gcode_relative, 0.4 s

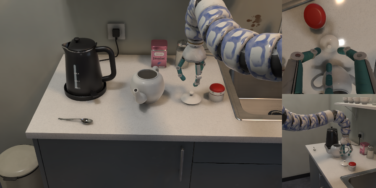R 695 -509 1013, 0 0 -100, 0 100 0, 52, tips 0 -33 147, 30 17 147, -30 17 147. Camera -9 420 1713, 61 -56 -56, -68 -73 -1

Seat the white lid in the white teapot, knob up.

G91 G1 X-1.7 Y-1.3 Z-48.3 A0.1 B0.0 C0.0 S35.1
M100 (thumb) 0.0 7.3 0.0
M100 (index) -4.8 -2.2 0.0
M100 (middle) 5.3 -2.2 0.0
